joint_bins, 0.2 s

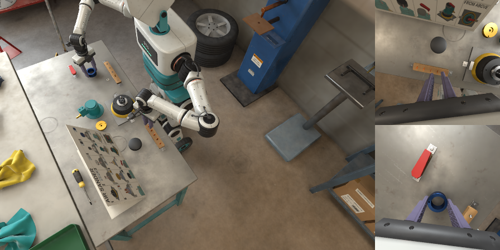R joints 94 63 -111 112 -94 73 -64, 410 -308 19, 0 0 -100, -92 -38 0, 59. L joints 111 72 -109 138 -85 85 85, 306 266 116, 0 -1 -100, 35 -94 1, 23. Torso joints 396. Base. Camera 526 801 1203, -32 -34 -88, -82 56 8

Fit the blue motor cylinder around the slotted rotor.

127 128 128 128 128 127 128 98 124 167 126 128 116 137 54 40 128 128 128 128
